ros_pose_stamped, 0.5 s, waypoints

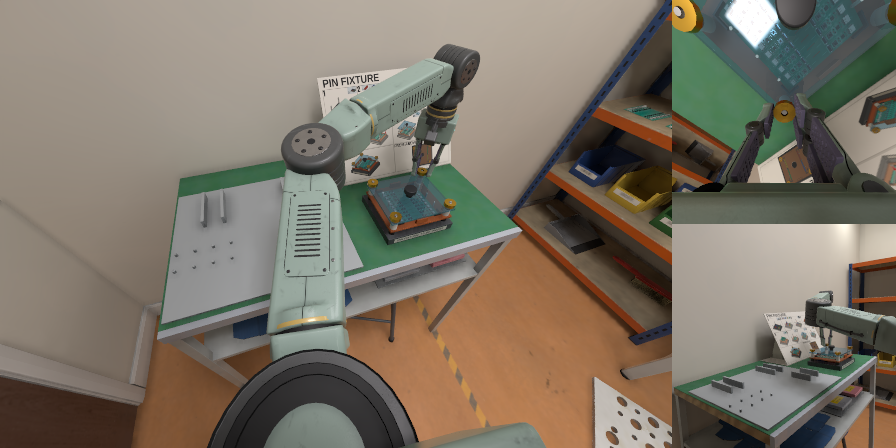R 749 -361 95, 0 -1 -100, 60 80 0, 25. Base. Camera 233 -15 503, 66 -13 -74, -19 -98 0
pose: {position: {x: 0.7492, y: -0.3611, z: 0.0946}, orientation: {x: 0.315, y: 0.949, z: -0.003, w: 0.003}}
gripper: {position: 0.0250}
base: {forward: 0.0000, left: 0.0000, turn_left: 0.000}

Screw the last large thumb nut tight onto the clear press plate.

pose: {position: {x: 0.7486, y: -0.3605, z: 0.0927}, orientation: {x: 0.401, y: 0.916, z: 0.000, w: 0.000}}
gripper: {position: 0.0003}
base: {forward: -0.0001, left: 0.0003, turn_left: 0.000}
